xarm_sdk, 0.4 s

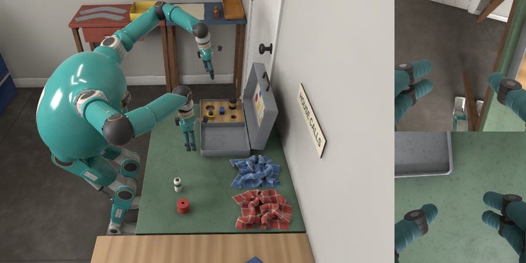R 456 -275 94, 12 -1 -99, -4 -100 1, 48, tips 0 -33 145, 12 32 147, -12 31 147. L 566 207 127, 20 3 -98, 14 -99 0, 60, tips 0 39 145, 12 -38 147, -12 -38 147. Base. Camera 461 -1264 1014, 1 75 -66, 100 -4 -2
right.set_servo_cartesian([456.2, -274.9, 93.5, 179.6, -6.8, -2.3])
right.set_gripper_position(323)
right.move_thumb(0.0, -33.2, 145.5)
right.move_index(11.5, 32.3, 146.7)
right.move_middle(-11.5, 31.4, 147.0)
left.set_servo_cartesian([565.6, 206.6, 127.5, 179.9, -11.5, 8.1])
left.set_gripper_position(403)
left.move_thumb(0.0, 39.1, 145.4)
left.move_index(11.5, -37.7, 146.8)
left.move_middle(-11.5, -37.9, 146.6)
base.move(0.0, 0.0, 0.0)

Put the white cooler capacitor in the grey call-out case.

right.set_servo_cartesian([421.4, -364.8, 93.5, 179.7, -8.0, -1.8])
right.set_gripper_position(326)
right.move_thumb(0.0, -33.5, 145.5)
right.move_index(11.5, 32.5, 146.7)
right.move_middle(-11.5, 31.6, 147.0)
left.set_servo_cartesian([565.5, 206.7, 127.2, 179.9, -11.5, 8.1])
left.set_gripper_position(404)
left.move_thumb(0.0, 39.6, 145.4)
left.move_index(11.5, -37.6, 146.9)
left.move_middle(-11.5, -37.7, 146.6)
base.move(-0.2, -0.2, 0.0)
